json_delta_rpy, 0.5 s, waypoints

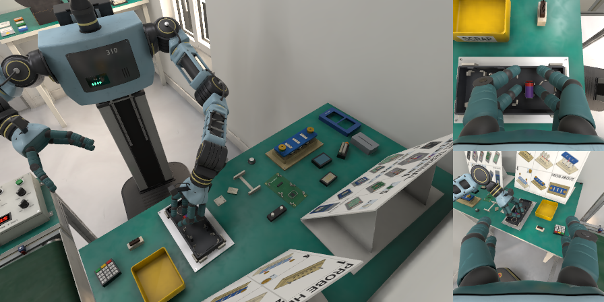R 480 -157 260, 65 56 -51, 60 -79 -11, 112, tips 19 -66 131, 19 66 131, -19 66 131, -19 -66 131. L 614 49 40, 10 -55 -83, -99 -17 -1, 24, tips 19 20 131, 19 -20 131, -19 -19 131, -19 17 130. Base. Camera 1044 27 741, -63 26 -73, 44 90 -6

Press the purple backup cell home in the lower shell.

{"right": {"position": {"x": -0.2, "y": 0.1, "z": 0.1}, "rotation": {"roll": 0.0, "pitch": -0.1, "yaw": 0.0}}, "left": {"position": {"x": -1.9, "y": 0.3, "z": 12.5}, "rotation": {"roll": 0.0, "pitch": 0.5, "yaw": 0.5}, "grip": 0.20, "thumb": {"thumb_x": 0.0, "thumb_y": -0.4, "thumb_z": 0.0}, "index": {"index_x": 0.0, "index_y": 0.4, "index_z": 0.0}, "middle": {"middle_x": 0.0, "middle_y": 0.1, "middle_z": 0.1}, "ring": {"ring_x": 0.0, "ring_y": 2.8, "ring_z": 1.6}}}
